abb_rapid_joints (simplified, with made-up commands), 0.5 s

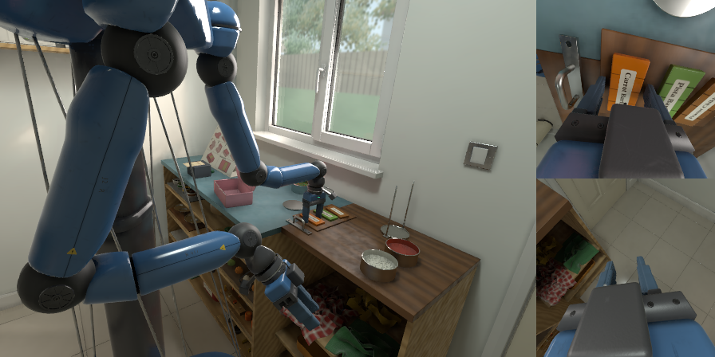R joints -35 -31 124 -34 -62 45, 371 -149 929, 70 -12 -71, -8 -99 9, 39. L joints 39 16 74 0 -91 91, 433 502 841, 0 0 -100, 77 64 0, 70. Torso joints 772. Base. Camera 284 -650 1416, -4 94 -33, 100 6 5
T_ROB_R: MoveAbsJ [-34.8,-31.0,124.2,-34.2,-62.2,45.3], v10, fine, tool0;
T_ROB_R: g_MoveTo 39.3;
T_ROB_L: MoveAbsJ [39.0,16.4,74.1,0.0,-90.8,90.6], v10, fine, tool0;
T_ROB_L: g_MoveTo 70.1;
Set_torso [772.1];
Set_base [0.0,0.0,0.0];

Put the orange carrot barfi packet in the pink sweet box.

T_ROB_L: MoveAbsJ [39.0,16.4,74.3,0.0,-91.0,90.2], v10, fine, tool0;
T_ROB_L: g_MoveTo 46.1;
Set_base [0.1,-0.1,0.0];
